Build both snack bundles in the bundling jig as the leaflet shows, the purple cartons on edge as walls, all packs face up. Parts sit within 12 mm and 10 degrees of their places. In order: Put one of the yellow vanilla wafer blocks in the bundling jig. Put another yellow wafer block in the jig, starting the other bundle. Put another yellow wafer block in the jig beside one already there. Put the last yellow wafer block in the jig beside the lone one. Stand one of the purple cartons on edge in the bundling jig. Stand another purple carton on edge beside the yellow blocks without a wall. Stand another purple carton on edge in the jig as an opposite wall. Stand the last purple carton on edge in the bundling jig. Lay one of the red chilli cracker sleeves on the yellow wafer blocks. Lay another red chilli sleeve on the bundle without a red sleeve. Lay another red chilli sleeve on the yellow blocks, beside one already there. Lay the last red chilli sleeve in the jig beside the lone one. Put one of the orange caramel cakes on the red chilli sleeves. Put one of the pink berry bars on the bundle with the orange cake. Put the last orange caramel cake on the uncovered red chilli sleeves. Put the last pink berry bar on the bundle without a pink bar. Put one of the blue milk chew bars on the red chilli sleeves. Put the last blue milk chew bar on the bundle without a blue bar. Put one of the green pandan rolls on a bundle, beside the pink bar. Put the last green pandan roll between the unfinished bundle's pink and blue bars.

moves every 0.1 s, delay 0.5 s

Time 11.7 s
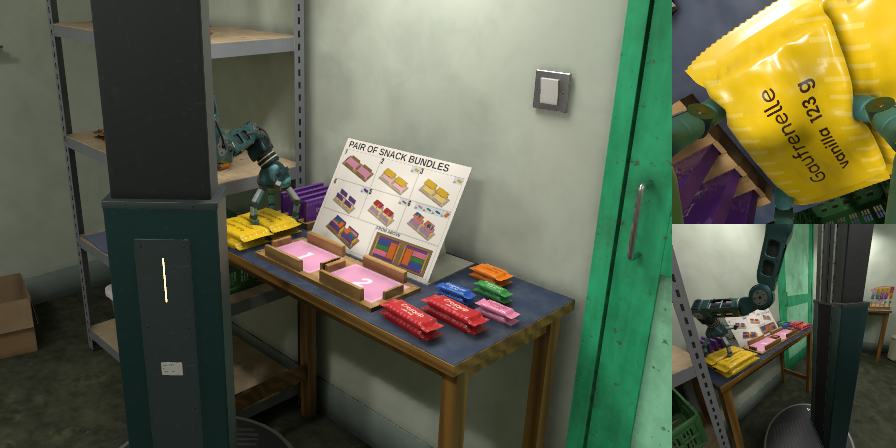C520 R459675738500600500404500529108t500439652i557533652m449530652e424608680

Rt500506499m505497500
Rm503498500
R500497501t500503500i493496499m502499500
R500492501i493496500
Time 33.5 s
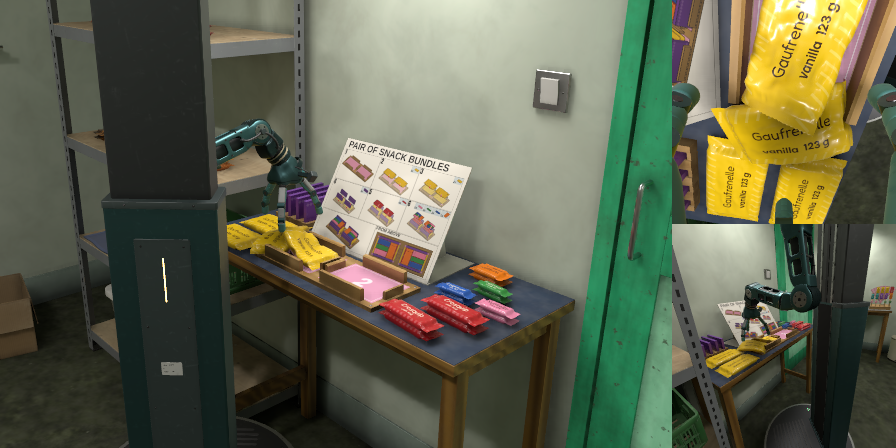C520 R471660696506600503411507455148t500415653i573542652m427542652e403611642

Rt500505502
Ri500500499
hold
Rt500503501i499500500
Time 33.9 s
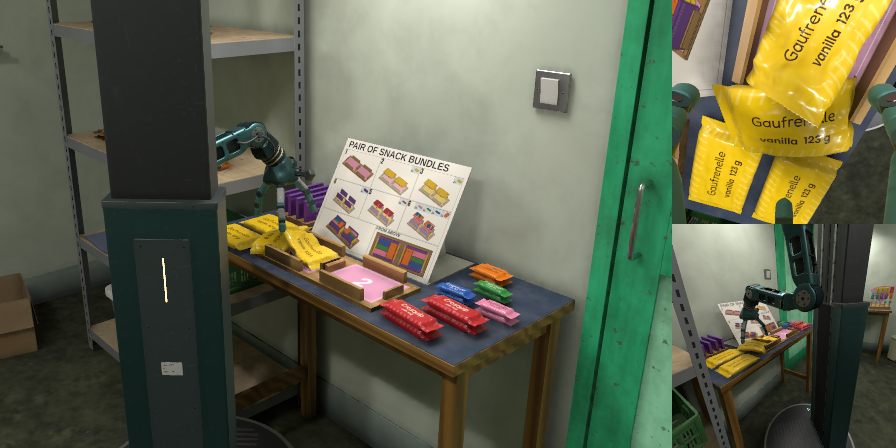C520 R470660698507600504414508449148t500415652i573542652m427542652e403610642

Ri498499500
Ri497498501
Rt500501500
Ri498499500
Rt500501500i498499500
Rt500502500i498499500
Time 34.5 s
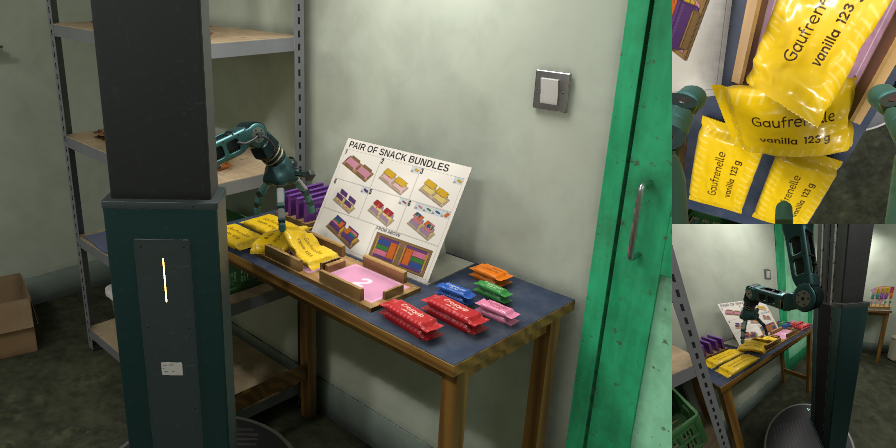C520 R470660698507600504414507449148t500421655i570540652m424544651e403610642

Ri498499500
Rt500502500i498499500
R500501499t500503500i498499500
R501502498i498499500
R501502498500501501500t500503501
R502502499t500504501
R502502499501501500500
R501502499501501500500t500502500
R501502498t500501500
R501502498500501500500t500501500
